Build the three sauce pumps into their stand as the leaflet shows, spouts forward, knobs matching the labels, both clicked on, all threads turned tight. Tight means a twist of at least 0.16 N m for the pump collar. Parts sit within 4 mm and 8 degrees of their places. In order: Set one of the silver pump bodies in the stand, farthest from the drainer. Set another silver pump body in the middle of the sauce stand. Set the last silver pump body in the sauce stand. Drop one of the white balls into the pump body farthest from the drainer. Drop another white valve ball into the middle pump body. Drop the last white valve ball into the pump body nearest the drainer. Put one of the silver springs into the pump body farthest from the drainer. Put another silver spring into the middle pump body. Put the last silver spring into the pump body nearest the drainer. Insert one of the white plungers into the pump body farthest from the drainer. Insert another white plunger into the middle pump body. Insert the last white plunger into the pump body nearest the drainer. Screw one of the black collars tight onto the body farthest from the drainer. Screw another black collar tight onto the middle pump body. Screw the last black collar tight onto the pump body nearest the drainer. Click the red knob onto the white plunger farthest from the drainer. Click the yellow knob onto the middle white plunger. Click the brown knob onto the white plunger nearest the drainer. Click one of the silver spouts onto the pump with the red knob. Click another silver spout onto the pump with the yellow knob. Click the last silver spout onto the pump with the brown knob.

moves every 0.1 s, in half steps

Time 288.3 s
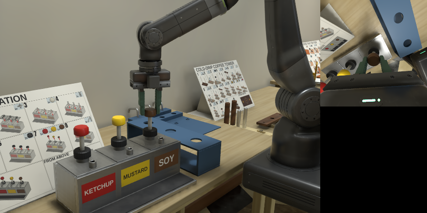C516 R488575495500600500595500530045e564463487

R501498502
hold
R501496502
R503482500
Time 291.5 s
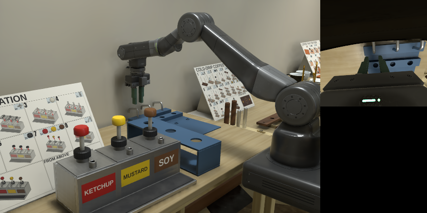C516 R472601621500600499570500572028e527514553

hold
hold
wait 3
R500498497
hold
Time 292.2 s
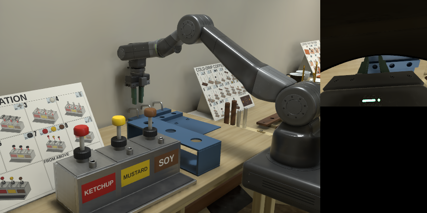C516 R472602623500600500570500572028e527515554

R500498497
hold
hold
R503516498
R503534498
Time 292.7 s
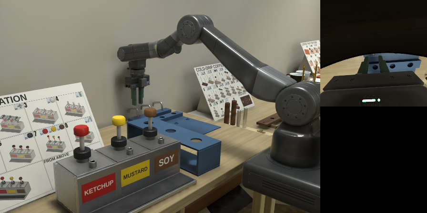C516 R472605622500600500570500572028e527515554

R503552498502498499500
R503556500
R502546499
R502530499
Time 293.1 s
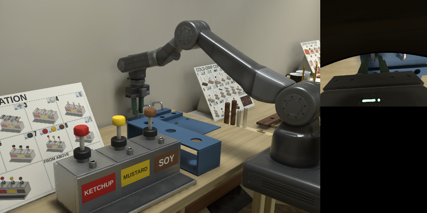C516 R472615622500600500569499572028e525520555

R502512499
hold
hold
R502498499500500500472
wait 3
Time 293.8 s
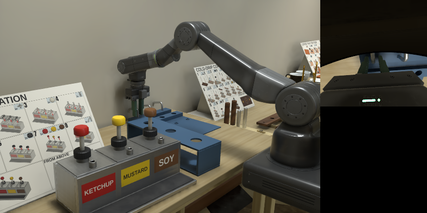C516 R472616622501600500569499572028e525521555

hold
hold
hold
hold
R503496498506500508500
